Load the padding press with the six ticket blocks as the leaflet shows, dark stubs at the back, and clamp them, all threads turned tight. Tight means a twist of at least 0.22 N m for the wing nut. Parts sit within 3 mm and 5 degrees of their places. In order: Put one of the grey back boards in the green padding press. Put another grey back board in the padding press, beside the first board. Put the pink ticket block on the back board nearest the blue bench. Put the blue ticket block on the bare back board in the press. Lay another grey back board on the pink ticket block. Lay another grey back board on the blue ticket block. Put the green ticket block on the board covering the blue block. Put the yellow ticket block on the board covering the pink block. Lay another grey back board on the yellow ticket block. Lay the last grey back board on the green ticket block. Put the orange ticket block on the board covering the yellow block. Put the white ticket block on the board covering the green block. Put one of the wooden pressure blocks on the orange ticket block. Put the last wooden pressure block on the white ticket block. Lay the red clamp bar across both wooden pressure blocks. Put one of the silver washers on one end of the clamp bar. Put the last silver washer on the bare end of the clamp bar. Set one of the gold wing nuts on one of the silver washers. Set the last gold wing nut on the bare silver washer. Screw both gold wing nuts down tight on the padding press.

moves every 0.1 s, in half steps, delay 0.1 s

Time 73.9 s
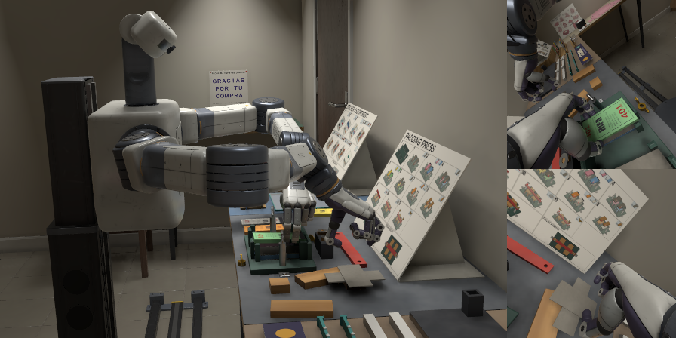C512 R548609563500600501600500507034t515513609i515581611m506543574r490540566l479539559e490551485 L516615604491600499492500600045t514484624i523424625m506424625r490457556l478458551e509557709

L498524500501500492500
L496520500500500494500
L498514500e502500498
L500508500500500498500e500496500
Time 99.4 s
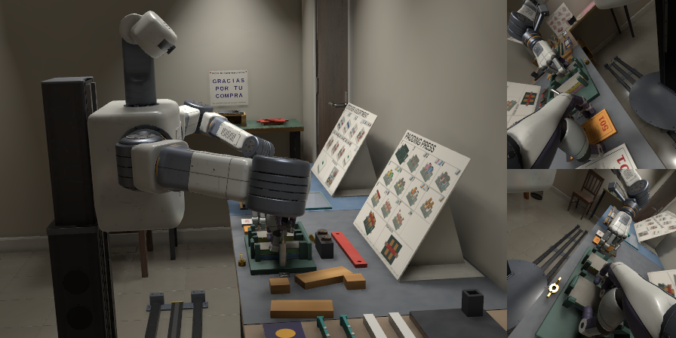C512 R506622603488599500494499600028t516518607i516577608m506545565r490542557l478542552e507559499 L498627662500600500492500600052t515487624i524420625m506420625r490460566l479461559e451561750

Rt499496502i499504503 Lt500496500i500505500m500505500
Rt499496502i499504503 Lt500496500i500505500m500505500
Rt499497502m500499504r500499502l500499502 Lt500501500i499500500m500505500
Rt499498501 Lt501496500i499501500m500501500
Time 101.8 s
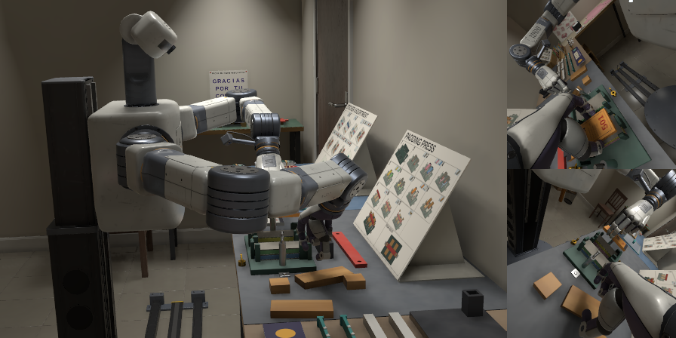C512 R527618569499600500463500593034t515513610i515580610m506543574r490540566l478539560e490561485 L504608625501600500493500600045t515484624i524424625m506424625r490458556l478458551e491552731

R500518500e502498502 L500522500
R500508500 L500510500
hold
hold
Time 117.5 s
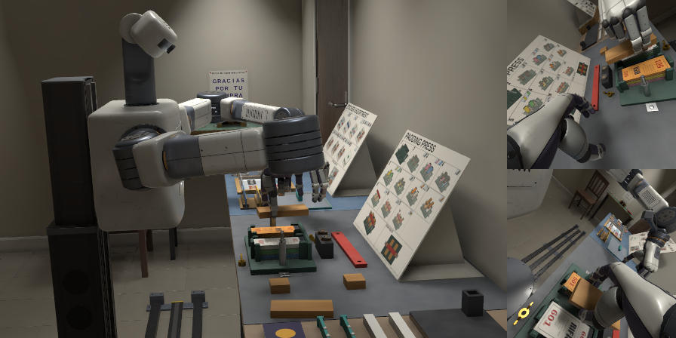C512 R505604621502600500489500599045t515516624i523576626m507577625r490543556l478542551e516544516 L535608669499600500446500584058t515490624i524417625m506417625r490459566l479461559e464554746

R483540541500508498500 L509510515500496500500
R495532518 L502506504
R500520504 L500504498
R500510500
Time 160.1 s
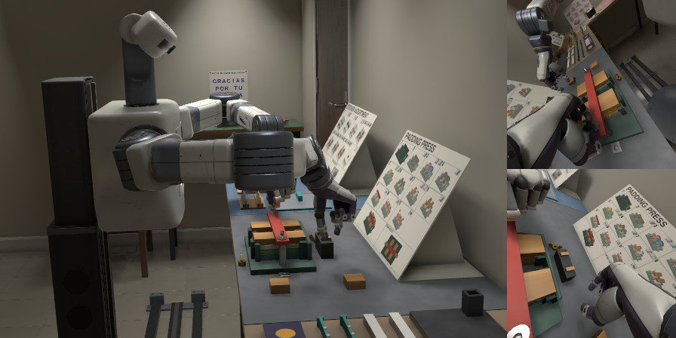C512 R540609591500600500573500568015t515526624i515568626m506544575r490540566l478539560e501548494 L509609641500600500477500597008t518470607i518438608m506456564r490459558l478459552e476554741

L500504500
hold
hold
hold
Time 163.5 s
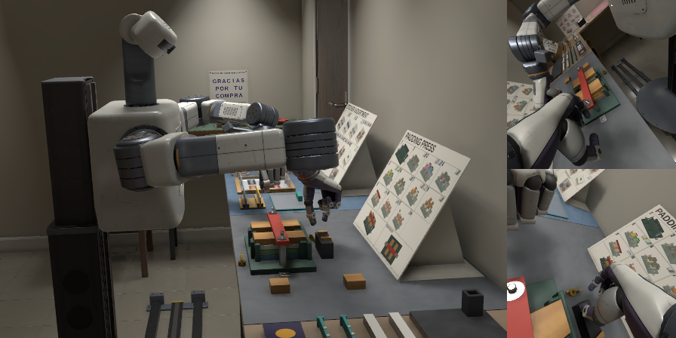C512 R537615633500600500573500568015t515526624i515568626m506544575r490540566l478539560e524550536 L503604664500600500488500599018t516476607i517430608m506457574r490460566l479461560e450557750

R499526510
R500514502 L500502498
R500506500
hold
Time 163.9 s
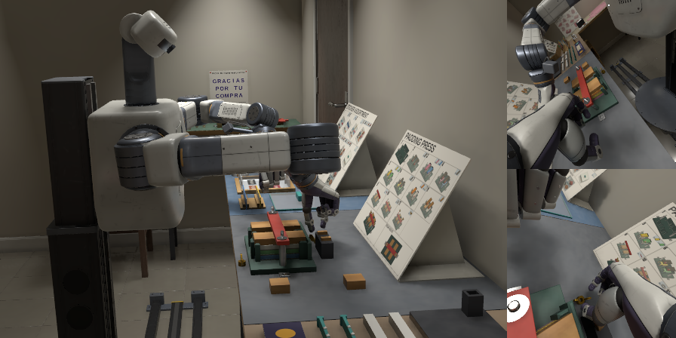C512 R537619636500600500573500568015t515526624i515568626m506544575r490540566l478539560e525552537 L503604664500600500488500599018t516476607i517430608m506457574r490460566l479461560e450556750

hold
hold
hold
Lt501502504i499497506
Lt501511513i498486515
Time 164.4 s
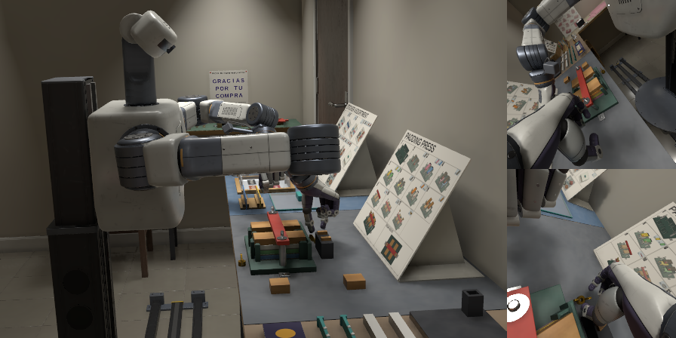C512 R537620636500600500573500568015t515526624i515568626m506544575r490540566l478539560e525552537 L503604665500600500488500599018t517476607i517429609m506457574r490460566l479461560e450556750

Lt500524517i498473516
Lt499531512i500470509
Lt499524504
Lt499512500i501491499
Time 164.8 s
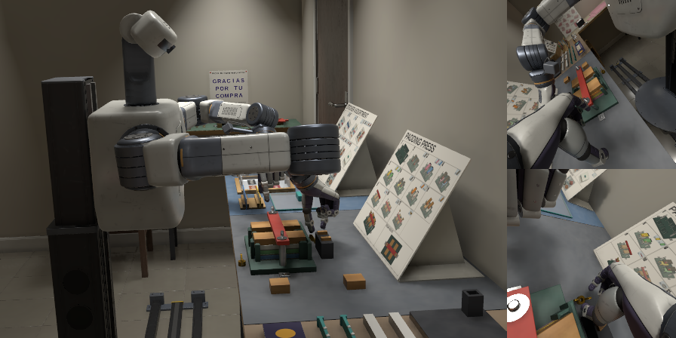C512 R537619636500600500573500568015t515526624i515568626m506544575r490540566l478539560e525552537 L503604665500600500488500599065t516507624i515396624m506457574r490460566l479461560e450556750

Lt499506499
hold
Lt499498500i499501500
R500508500500502500500 Lt500484501i500512501
R500522500 Li500512501
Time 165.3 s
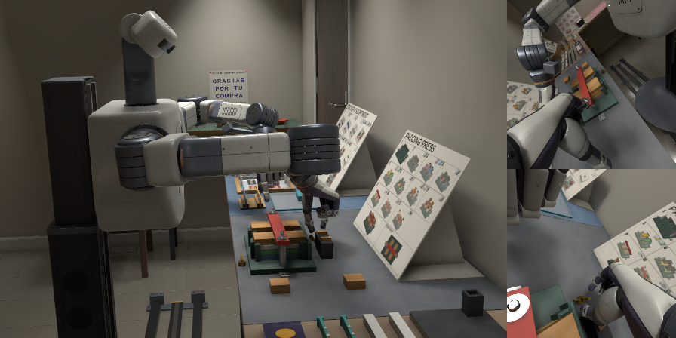C512 R537619636500600500573500568015t515526624i515568626m506544575r490540566l478539560e525552537 L503604665500600500488500599068t515510623i515398625m506457574r490460566l479461560e450556750

R500536500 Lt500486500i500511500
R500538500 Lt500488500i500510500
R498530500 Lt500493500i500511500
R498518500 Lt500496500i500500499
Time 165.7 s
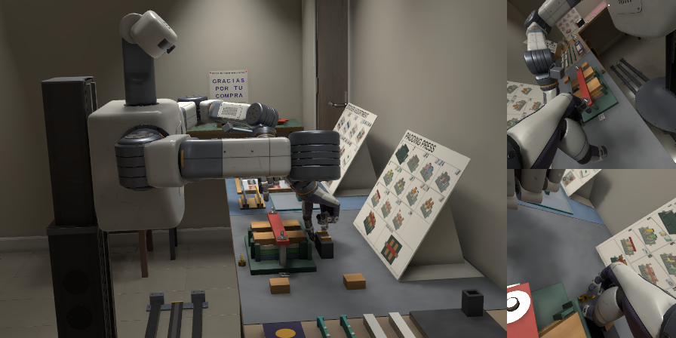C512 R537626636500600500574500567015t515526624i515568626m506544575r490540566l478539560e525557538 L503604665500600500488500599041t515491624i515413626m506457574r490460566l479461560e450556750

Lt500493500i500502500m500500499r500500499l500500499
R500504500 Lt500497500i500503500m499500500r500499500l500500499
Li500507500m500500499
Lt500496500i500509500m500500497r500500497l500500498
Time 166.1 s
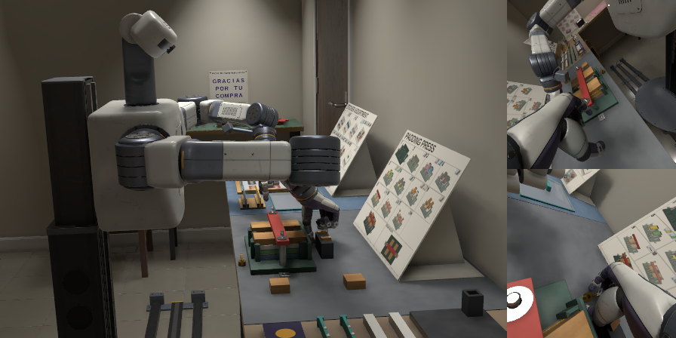C512 R536627636500600500574500567015t515526624i515568626m506544575r490540566l478539560e525558538 L503604665500600500488500599033t515485624i515418626m506457574r490460566l479461559e450556750

Lt500498500i500502500m501500500r500501500l500500501
Rt500505500i500494500 Lt500501500i500499500m500500501r500500501
Lr500500502
Ri500494500 Li500498500
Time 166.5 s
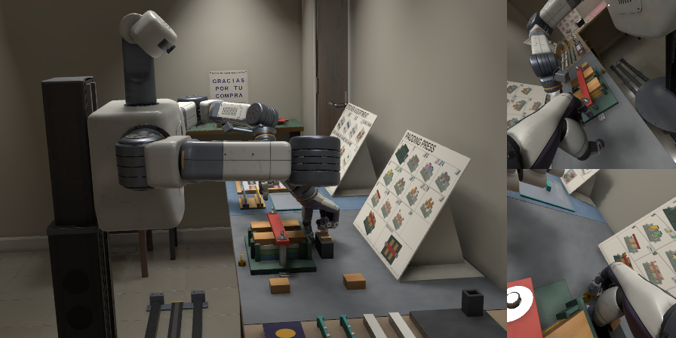C512 R537627636500600500574500567012t515528624i515566626m506544575r490540566l478539560e525558538 L503604665500600500488500599030t515485624i515422625m506457574r490460566l478461560e450556750

Rt500504500i501494500
Ri501494500
Rt500503500i500497499
Rt500503499i500495498m500500499l500500499
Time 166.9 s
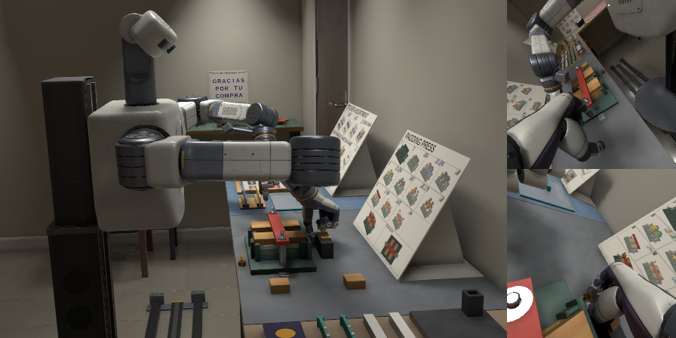C512 R537627636500600500574500567006t515531624i516560626m506544575r490540566l478539560e525557538 L503604665500600500488500599032t515486624i515420625m506456574r490460566l478461560e450556750

Rt500507498i501492497m500500497r500500498l501500497
R500498500t501508497i502491497r500500497
R500492500t500509498m500500497l501501497
R500484500m500500497r500500497l501500497
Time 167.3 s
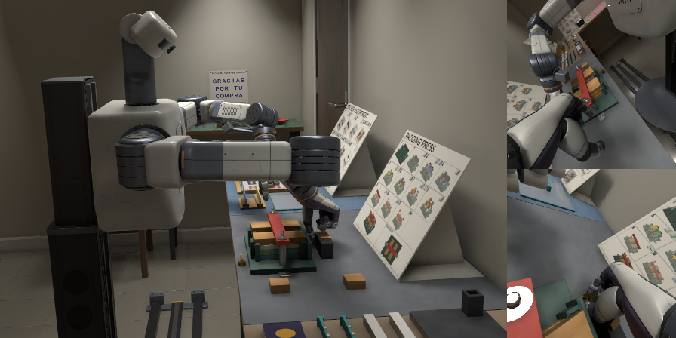C512 R536627636500600500574500567005t515531624i516559625m506544572r490540564l479539557e525557538 L503604665500600500488500599033t515486624i515420625m506456574r490460566l478461560e450556750

R500470500498496500500m500500497r500500497
R498454496498492500500t501508498m500500497l500500498
R495430488500486500500m500500497r500500497l500500498e490446475
R488416475500480500500 L500500496
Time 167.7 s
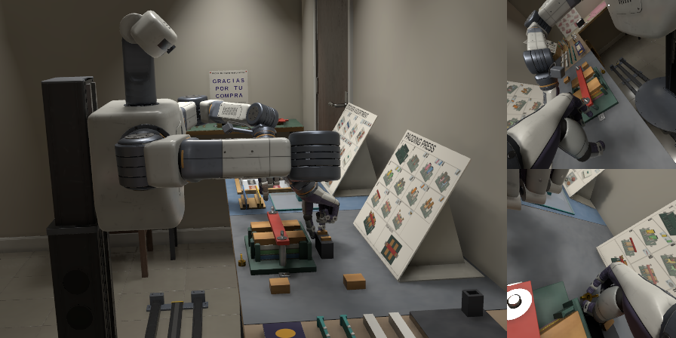C512 R536621635500600500572500570005t515532624i516559625m506544568r491540561l479539554e525552536 L503604665500600500488500599033t515486624i515420625m506456574r490460566l478461560e450556750

R477410456500474500500m500500497r499501497l500501498 L497500484
R466416438500472500500 L492498463
R459434419500472502500m500500497 L486500437e551484487
R454450409500472502500r500501499l500501499 L480500413500502502500
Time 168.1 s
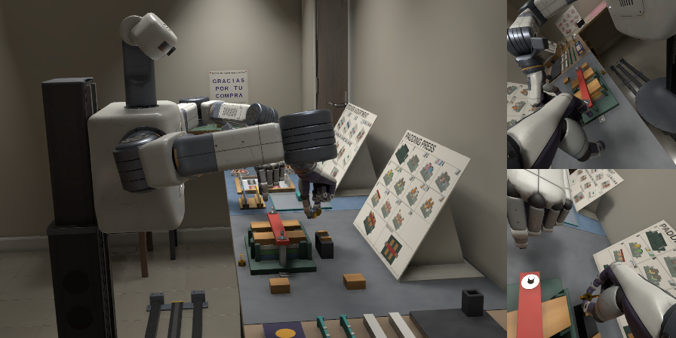C512 R532605626501600500560500580005t515532624i516559625m506544565r490540558l479540552e519542522 L502604661500600500488500599033t515486624i515420625m506456574r490460566l478461560e455556749

R450468403500470502500 L477500394500502504500
R446482400500470502500m500501498r500501499l500501499 L473502384500502506500
R446490398500470502500 L474502380499502508500e628480438
R446496398500472502500 L474504378497502508500e629478420
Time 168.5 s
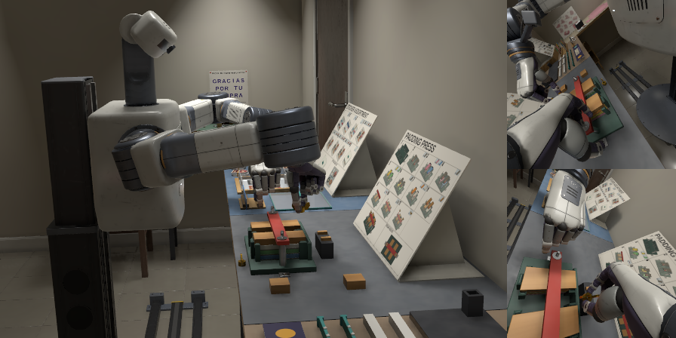C512 R522599608500600500543500590005t515532624i516559625m506545563r490541557l478541551e506542501 L498604641497600500489499599033t515486624i515420625m506456574r490460566l478461560e476553741

R452504407500474500500t501509497i500492498r500502499 L474508380498502504500e624476406
R457510419500478500500 L472514380498502498500
R470518444500484502500 L471524384501502490500
R482518467500490502500 L471532388501502486500
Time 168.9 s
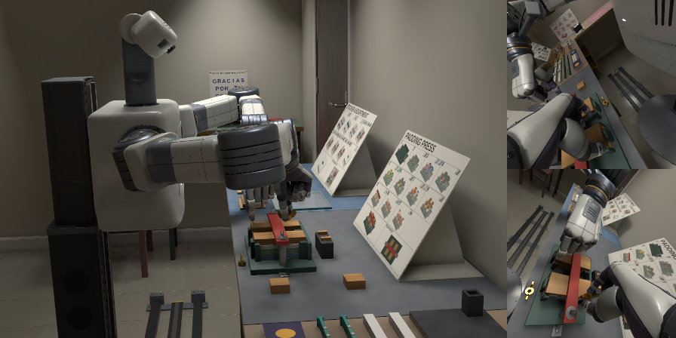C512 R513599592501600501528499596005t516533624i515560626m506545562r490543556l478541551e492547486 L493606618495600500491499600033t515486624i515420625m506456574r490460566l478461560e499549722

R493516486 L474546402501502482500
L479556422501500480500
L487556453501500478500
L491544477499500480500
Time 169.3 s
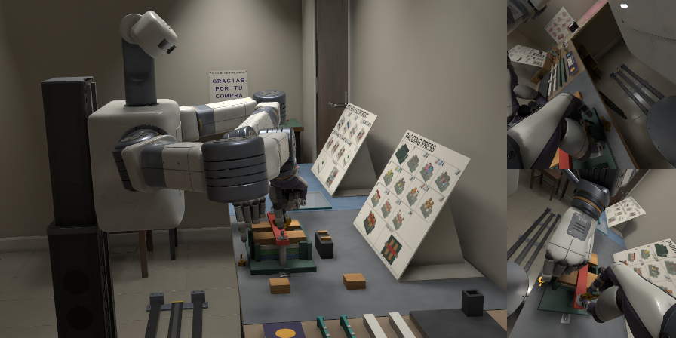C512 R512602589500600500525500597005t516533624i515560626m506545562r490543556l478541551e490548485 L488615601507600502492499600033t515486624i515420625m506456574r490460566l478461560e513555700

L496528494499500486500
L498514500
Rt500507498 L502506500
hold
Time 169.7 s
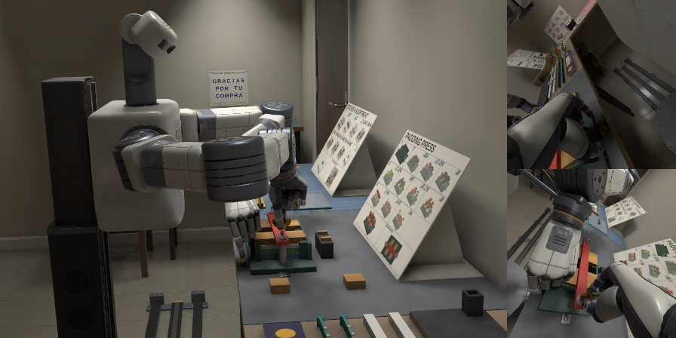C512 R512602589500600500526500597005t516533624i515560626m506545562r490543556l478541551e490548485 L488620599514599501492500600033t515486624i515420625m506456574r490460566l478461560e514559698

hold
hold
R500502500
R500506498
hold
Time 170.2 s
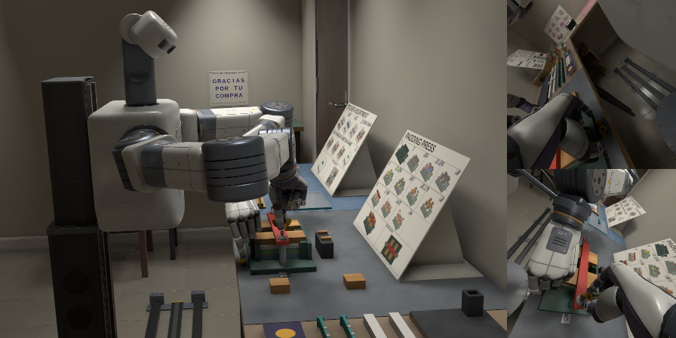C512 R512602589500600500526500597005t516533624i515560626m506545562r490543556l478541551e490549485 L488620599514599501492500600033t515486624i515420625m506456574r490460566l478461560e514559698

R498506498
R498506500
R500506500
R500506500
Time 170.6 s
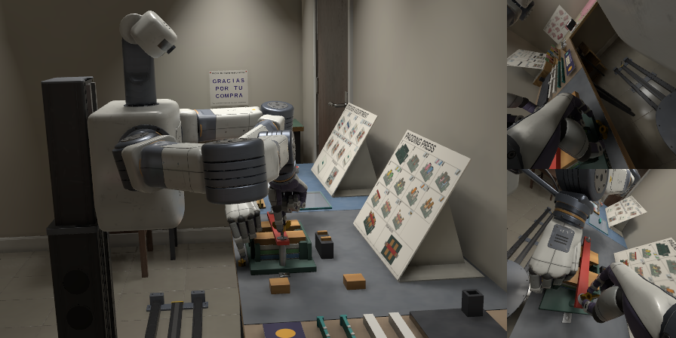C512 R512603589500600500526500597005t516532624i515560626m506545562r490543556l478541551e490549485 L488620599514599501492500600033t515486624i515420625m506456574r490460566l478461560e514559698

R502506500
R500506500
hold
hold
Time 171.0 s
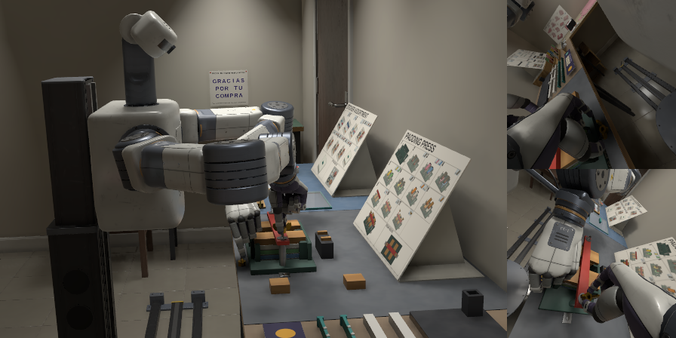C512 R512604589500600500526500597005t516533624i515560626m506545562r490543556l478541551e490550485 L488620599514599501492500600033t515486624i515420625m506456574r490460566l478461560e514559698

Ri502490497
hold
R500502500 L498502500500500498500
R500508500 L498504500501498492500
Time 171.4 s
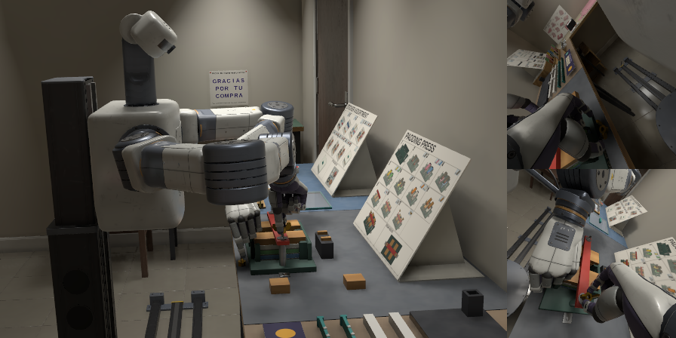C512 R512604589500600500526500597005t516532624i516560626m506545562r490543556l478541551e490550485 L488620599515599501492500600033t515486624i515420625m506456574r490460566l478461560e514559698

R498512500500500502500e502498502 L496508500503496488500
R498512500 L496510498503496486500
R500506500 L496514498501496486500
L498522498e505516486
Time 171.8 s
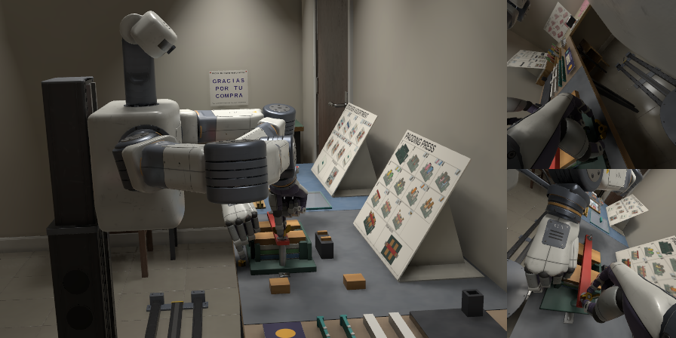C512 R512606589499600500526500597005t515533624i516560626m506545562r490543556l478541551e490550485 L488622599523597503489500599033t515486624i515420625m506456574r490460566l478461560e515562694

L498524500e501518492
L500520500
L500512500
hold
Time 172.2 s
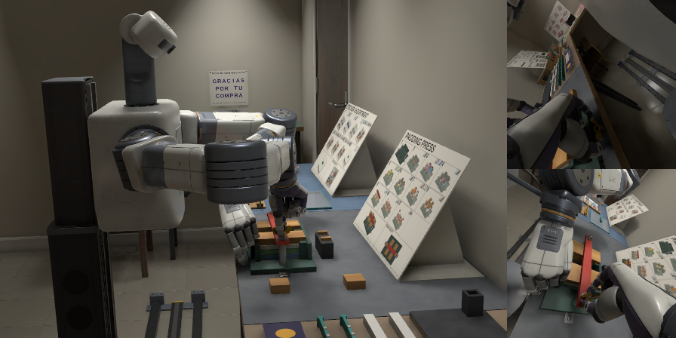C512 R512606589499600500526500597005t515532624i516560626m506545562r490543556l478541551e490550485 L488625599524597502489500599033t515486624i515420625m506456574r490460566l478461560e516564693

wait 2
Rt500503499i500495498 Lt500494500i500505500
Rt500499500i500499500
Rt500498500i500502500 Li500505500
Rt500496500i500504500 Lt500496500i500505500
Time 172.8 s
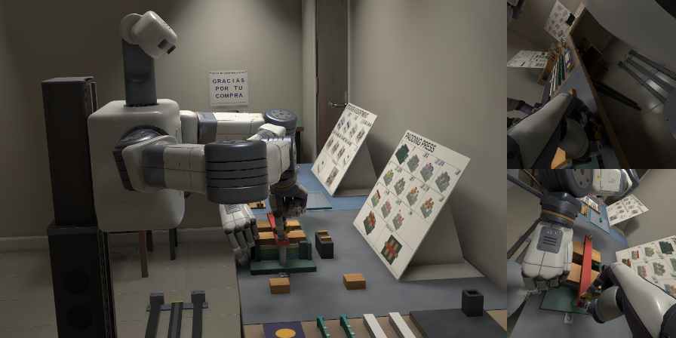C512 R512606589499600500526500597007t515531624i516561626m506545562r490543556l478541551e490550485 L488625599524597502489500599026t516482624i515424626m506456574r490460566l478461560e516565693

Rt500489500i500512499m500500502r500499502l500499501 Lt499500500i500502500
Rt500483500i499520499m500499507r500497503l501497503 Lt500495499i500505499m500500499r500500499l501500499
Rt500487501i499516500m500499506r500499505l501498505 Lt500492498i501508498m500500497r500500497l501500497
Ri499508500m500500506r500499503l500499503
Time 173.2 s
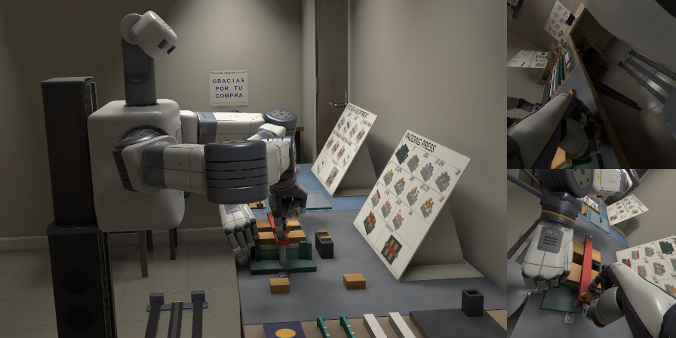C512 R512606589499600500526500597027t515519624i515576625m506544566r490541558l479539553e490550485 L488625599524597502489500599025t515481624i515426625m506456573r490460566l479461560e516565693

Ri500501500m500500506r499501505l500500502 Lt501491499i501509499m500500497r500500497l501500497
Rt500499500r500499505l500501503 Lm500500497r500500497l501500497
Rr500499505 Lm500500497
Rl500500503 Lm500500497r500500497l500500498
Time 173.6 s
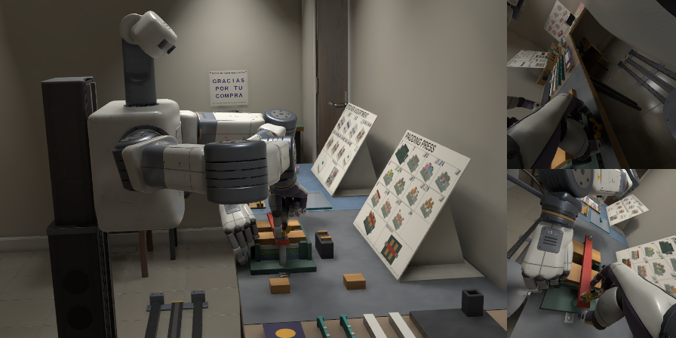C512 R512606589499600500526500597033t515514625i515580625m506544573r490541564l478539557e490550485 L488625599524597502489500599024t515481624i515426625m506456569r490460562l479461556e516565693

R500494500m500500501 L500496500m500500497r500500497l500500498
R500482500502498500500 L500490500
R500476500504492500500l501500501 L502480500500502506500m500500497r500499498l500499498
R502480498506482502500 L504468502499508518500
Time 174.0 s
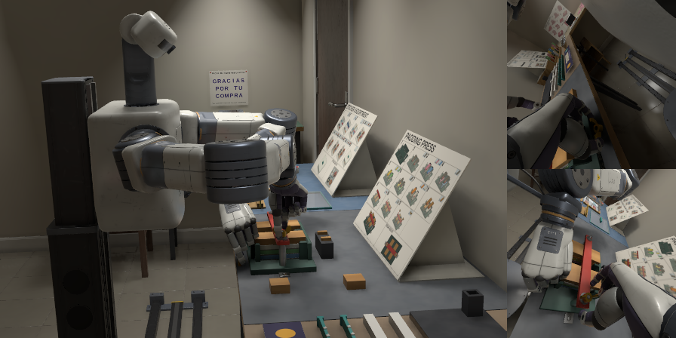C512 R512604589499600501525499597033t515514625i515580625m506544574r490540566l478539559e489549484 L488624599524597502489500599024t516480624i515426625m506456566r490460559l479461553e515563693

R504488494508472503500 L508450505499518518500
R506492492510464505500 L507432508499528510500m500499498r499499499l500499499
R507494490510460505500 L507430512500534498500
R507494488512460505500 L507442518498530494500
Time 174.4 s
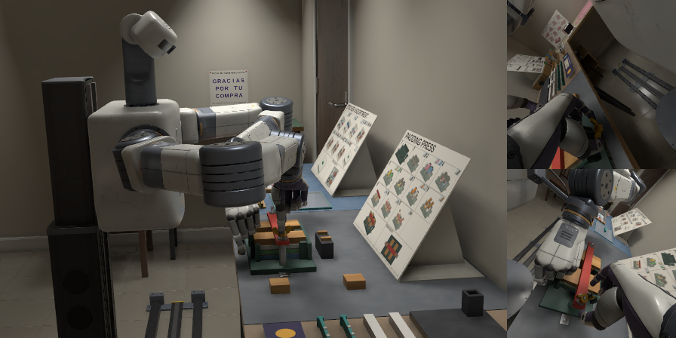C512 R512602588496600506506494600033t515514625i515580625m506544574r490540566l479539560e489551484 L489615600516599500502500600024t516480624i515426625m506456563r490459557l479459552e512549700

R507496488512460505500 L509456523498526494500r500499499l500499499
R509498489512460505500e511512509 L511462523498522496500
R509498489512458505500 L512466525498522496500e469460540
R509500489512460505500 L514470529498522494500
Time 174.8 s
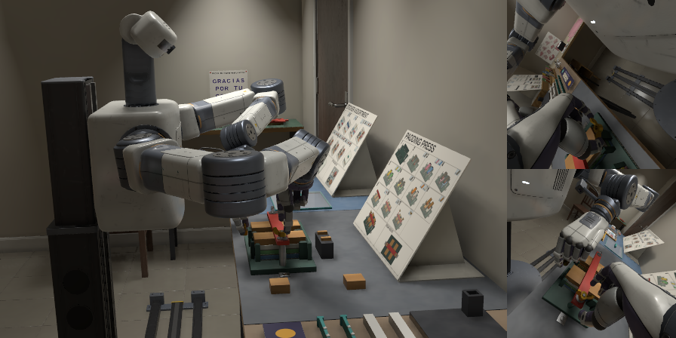C512 R513601586491599512481487597033t515514625i515580625m506544574r490540566l479539560e490554485 L490606604520598496519500598024t516480624i515426625m506455563r490458556l478458551e507541708

R509498489512460505500 L514472533498522494500
R509500491512460505500 L514476535498522494500
R509500491512460505500 L521476543500526496500
R509502489510460507500 L530476560500534498500
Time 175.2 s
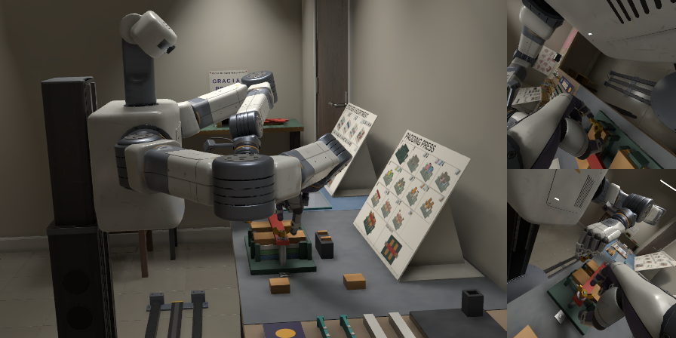C512 R515601584485597517457478587033t515514625i515580625m506544574r490540566l479539560e495557488 L493601610523597492533500594024t516480624i515426625m506455563r490458556l478458551e500539717

R509500489510460505500 L537478573500540500500
R509500491510460505500 L539484581500544500500
R509500491512460505500 L539492583502546500500
R511502489512460505500 L539496583502546500500e466536538
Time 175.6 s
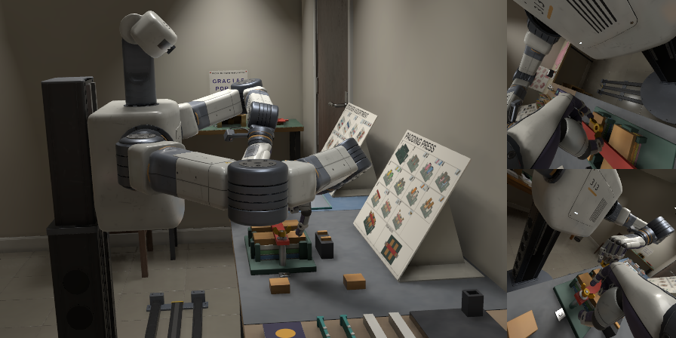C512 R516601582477596518437471572033t515514625i515580625m506544574r490540566l479539560e500560493 L499597623521597486556500583024t516480624i515426625m506455563r490458556l478458551e491547729

R509502489510462505500e532506532 L539502579502544500500e472526530
R509502491508464505500 L537506575500542500500e479522521
R506500492508470505500 L530512562502534500500
R504502494506478502500 L519518543502524500500
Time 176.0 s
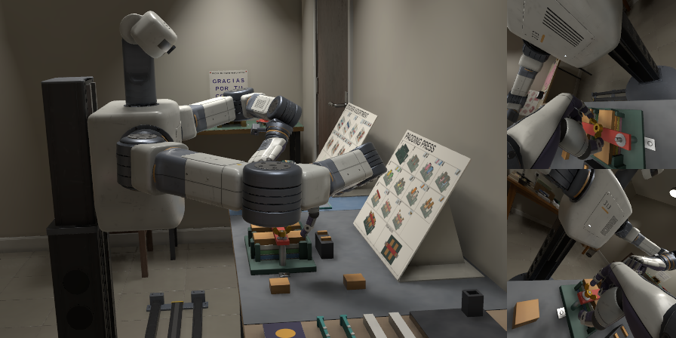C512 R517601580470594518422465552033t515514625i515580625m506544574r490540566l479539560e506562498 L506597637516597480576501564024t516480624i515426625m506455563r490458556l478458551e487552734

R502502496504486502500 L511518523502514500500
R500504498 L503514508
R500504500 L502508502502502500500
hold
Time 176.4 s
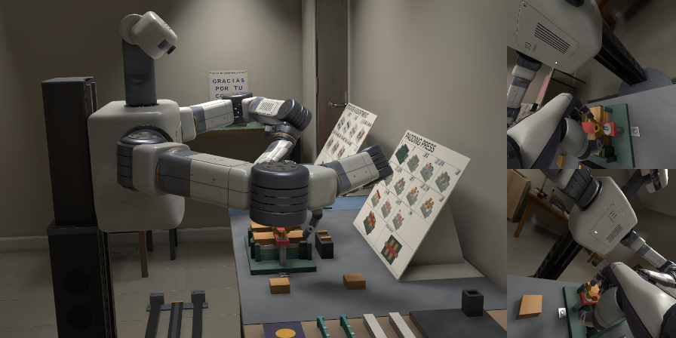C512 R518601579467593518419462545033t515514625i515580625m506544574r490540566l479539560e507563500 L508600641514597479582500558024t516480624i515426625m506455563r490458556l478458551e487554734

R500502500
hold
hold
L498502500
L498506502498500500500
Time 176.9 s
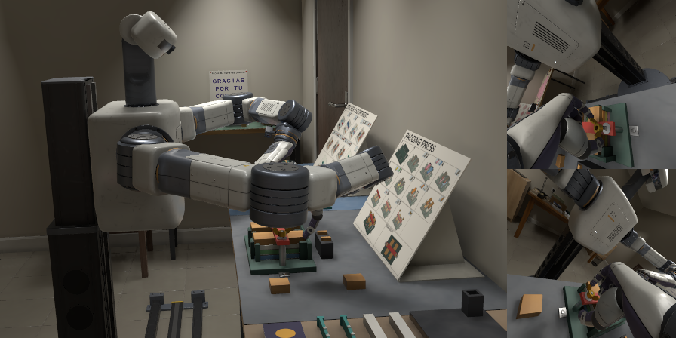C512 R518602579467593518419462545033t515514625i515580625m506544574r490540566l479539560e507563500 L508600641514597480582500558024t516480624i515426625m506455563r490458556l478458551e487554734

L498508502
L498506502
L498506500
L500506498
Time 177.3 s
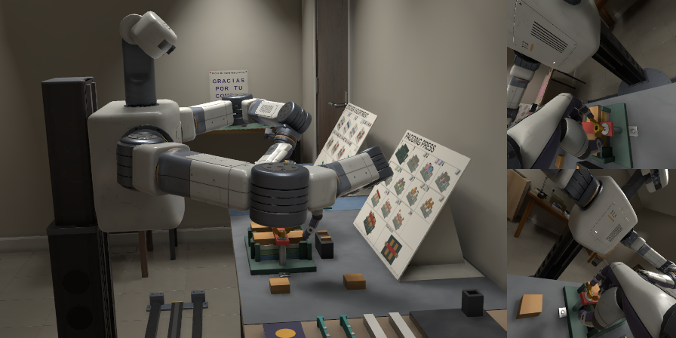C512 R518602579467593518419462545033t515514625i515580625m506544574r490540566l479539560e507563500 L508601642514597479582501558024t516480624i515426625m506455563r490458556l478458551e486555734

L500506498
L500506500
hold
hold
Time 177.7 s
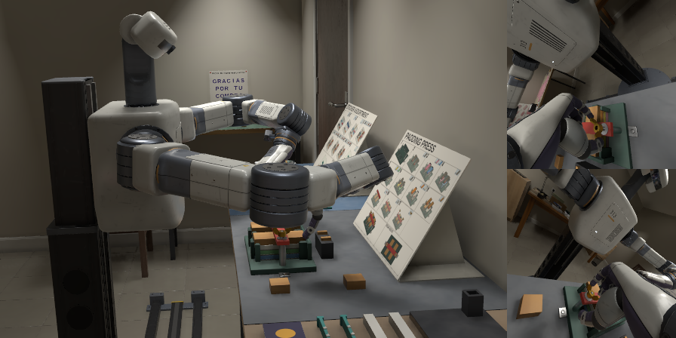C512 R518602579467593518419462545033t515514625i515580625m506544574r490540566l479539560e507563500 L508603642514597479582501558024t516480624i515426626m506455563r490458556l478458551e486555734

hold
L500504500
L500508500
L500510500
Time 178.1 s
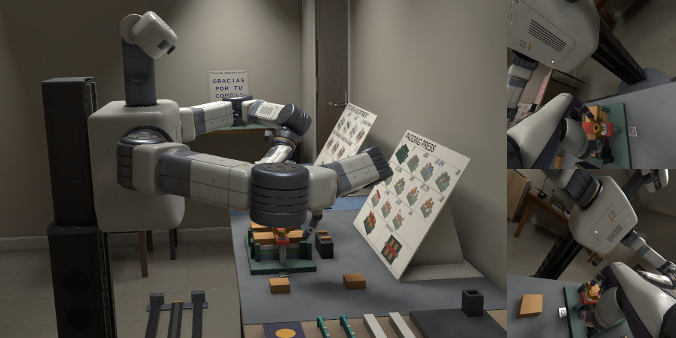C512 R518602579467593518419462545033t515514625i515580625m506544574r490540566l479539560e507563500 L508603642514597479582501558024t516480624i515426626m506455563r490458556l478458551e486556734

L500510500
L500508500
L500506500
hold
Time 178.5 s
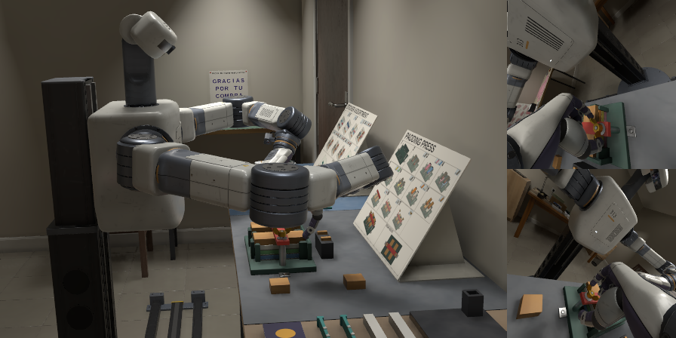C512 R518602579467593518419462545033t515514625i515580625m506544574r490540566l479539560e507563500 L508605641514597479582501558025t515481624i515426625m506455563r490458556l478458551e486556734

hold
Lt500496499i500505499
Lt501500500i501500500
Lt500502500i500498500
Lt500504500i500496500
Lt500506500i500495500m500501503r500501502l500501501
L500502500t500504500m500501506r500503503l501503503
Li500498500r500501506l500501504
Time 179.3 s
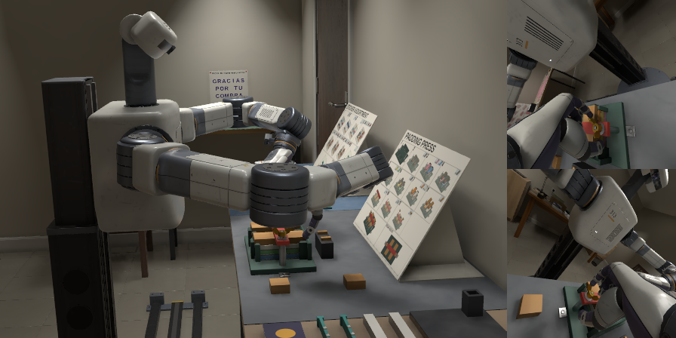C512 R518602579467593518419462545033t515514625i515580625m506544574r490540566l479539560e507563500 L508605642514597479582501558032t515486624i515420626m506456565r490459558l478459552e486556734

Lm500500506l500501503
L500492500m500500506r500500503l500499504
L500480500500498502500r500500502l501501504
L500476502498490504500m500500503r500500502l501501504
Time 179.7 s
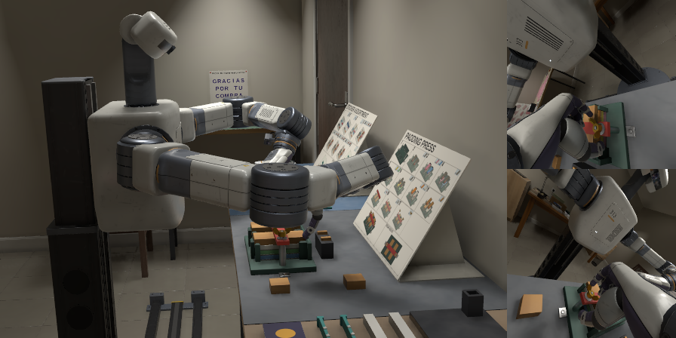C512 R518602579467593518419462545033t515514625i515580625m506544574r490540566l479539560e507563500 L508604642514597479582501558033t515486624i515420626m506457573r490460563l478460557e486556734

L500480506494480508500r500500502e477494517
L499490512491470509500r500500502e462496526
L499494518491464513500r500500502
L499498520491460515500
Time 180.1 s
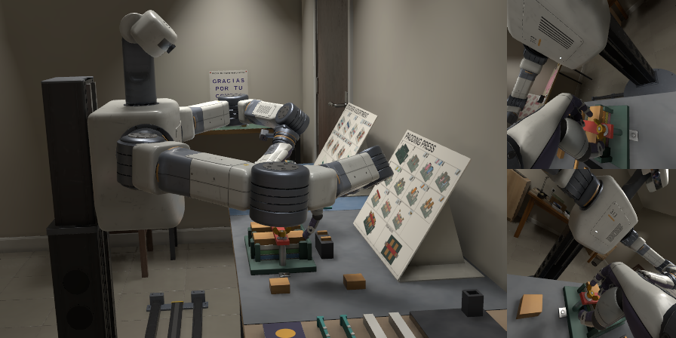C512 R518602579467593518419462545033t515514625i515580625m506544574r490540566l479539560e507563500 L507601643512597477570508571033t515486624i515420626m506457574r490460565l479461559e480555738

L501496518491460515500
L499500518491460515500
L499500518489460515500
L499500520489460515500
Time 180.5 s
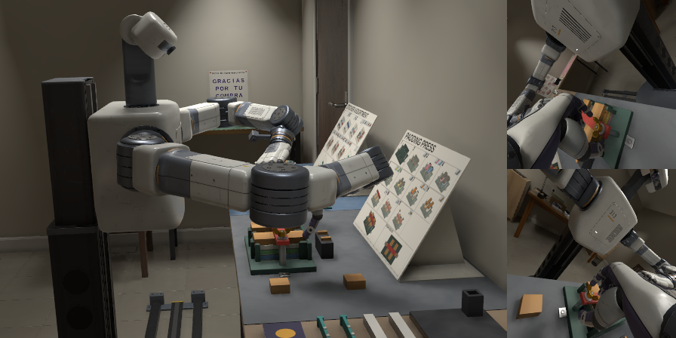C512 R518602579467593518419462545033t515514625i515580625m506544574r490540566l479539560e507563500 L507601647508596474549519585033t515486624i515420626m506457574r490460566l479461559e471557744

L499500520489460513500
L499500520491460513500
L499500520491460515500
L499500518491460515500
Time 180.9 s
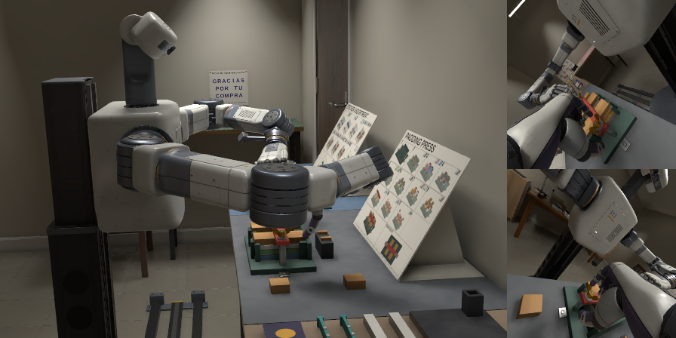C512 R518602579467593518419462545033t515514625i515580625m506544574r490540566l479539560e507563500 L507601650506595470522528593033t515486624i515420626m506457574r490460566l479461559e460559748

L499502518489460515500
L497500518491462513500
L497500518491464513500
L497500514493470512500
